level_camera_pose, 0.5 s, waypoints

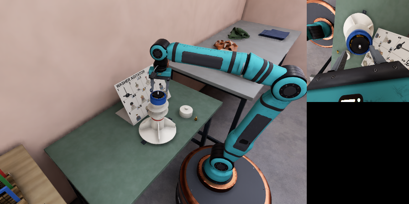R 34 587 830, 0 100 1, -98 0 17, 68. Base. Camera 921, 0 64 77, 100 0 0
R508647458500600501402500517068 B500500500

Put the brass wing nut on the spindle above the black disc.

R518641463497600504423500437032
